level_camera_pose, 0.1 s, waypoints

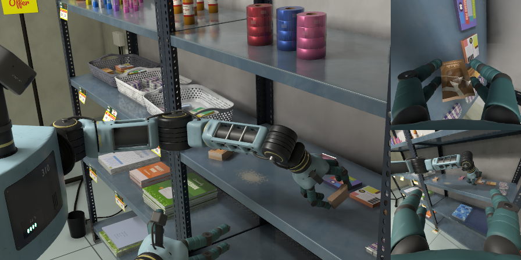R -45 529 852, 43 8 90, 90 4 -44, 112, tips 19 -66 131, 19 66 131, -19 66 131, -19 -66 131. L 295 644 1187, 63 72 29, 72 -68 14, 46, tips 19 31 131, 19 -31 131, -19 -34 131, -19 34 132. Camera 707, -2 36 93, 100 7 0
R489632463543508590590504456112t500500500i500500500m500500500r500500500 L574661547563572529572432514046t500500500i500500500m500500500r500500500

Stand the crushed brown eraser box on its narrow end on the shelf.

L566663547556582514548455576046t500500499m500516497r500486497
